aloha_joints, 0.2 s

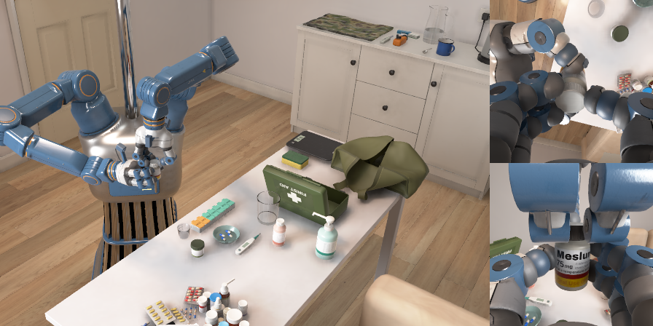R joints 38 76 51 116 107 41 -115, 506 86 282, 49 83 26, 87 -50 -2, 24, tips 0 -23 115, 15 23 117, -16 23 117. L joints 20 44 56 87 -51 82 -68, 509 92 316, 1 -5 -100, 41 91 -4, 16, tips 0 22 107, 16 -15 109, -16 -18 109. Torso joints 121. Camera 1818 139 1108, -84 14 -52, 14 99 3
[0.342, 0.774, 0.977, 1.512, -0.896, 1.423, -1.193, 0.14, 0.000, 0.022, 0.107, 0.016, -0.015, 0.109, -0.016, -0.018, 0.109, 0.668, 1.331, 0.883, 2.030, 1.873, 0.709, -2.010, 0.21, 0.000, -0.023, 0.115, 0.015, 0.023, 0.117, -0.016, 0.023, 0.117, 0.121]

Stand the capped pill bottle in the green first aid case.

[0.350, 0.793, 1.005, 1.505, -0.919, 1.447, -1.398, 0.01, 0.000, 0.015, 0.103, 0.015, -0.009, 0.105, -0.015, -0.011, 0.105, 0.668, 1.330, 0.883, 2.031, 1.873, 0.709, -2.012, 0.08, 0.000, -0.005, 0.104, 0.015, 0.007, 0.109, -0.015, 0.007, 0.109, 0.121]
